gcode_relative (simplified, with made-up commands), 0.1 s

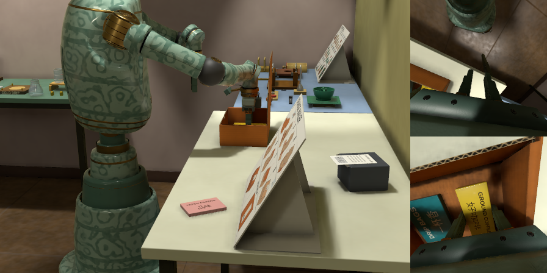R 520 -49 20, 0 0 -100, 25 97 0, 55. L 330 135 138, -1 0 -100, -1 100 0, 26. Base. Camera 143 -2059 610, 10 95 -29, 99 -11 -2

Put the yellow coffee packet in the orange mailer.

T1 G91 G1 X0.0 Y0.0 Z0.0 A0.0 B0.1 C0.0 S70.2
